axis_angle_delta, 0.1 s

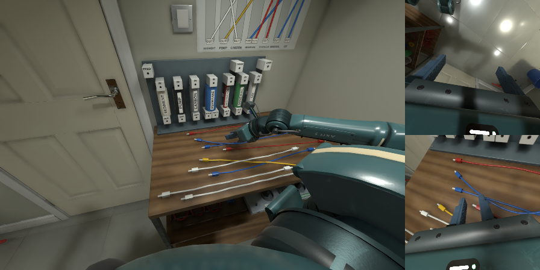R 414 -405 100, 73 13 -67, 17 -99 -1, 26. L 301 378 210, 0 0 -100, 1 100 0, 110. Base. Head -34 38. Camera 101 -48 459, 65 -44 -61, -56 -83 0

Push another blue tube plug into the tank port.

right position: 3.2 4.1 -0.7; rotation: -0.01 -0.01 1.00 8.1
left position: 0.0 0.0 0.0
base: 0.0 0.0 0.0
